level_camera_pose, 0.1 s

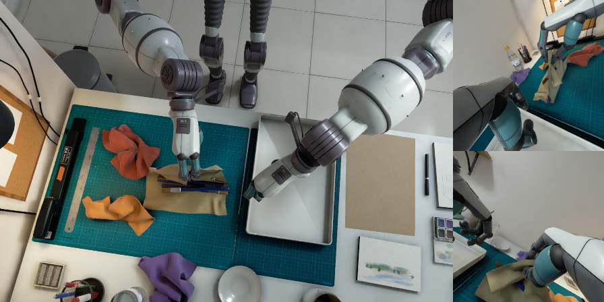R -80 885 215, 6 88 -48, -8 -47 -88, 0, tips 22 50 151, 30 69 153, 6 70 153. L 109 929 185, -8 100 4, 75 3 67, 13, tips 24 -35 133, 26 -81 135, 9 -54 93. Base. Camera 1038, 1 96 29, 100 -1 0
R480721304506588452492453412000t500500500i500500500m500500500 L527732296492600504575503567013t500500500i500500500m500500500 B500500500

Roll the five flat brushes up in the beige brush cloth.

R480719302506588452492453412000t501506498i500495498m500499500 L527732294491600504576504565012i500501500
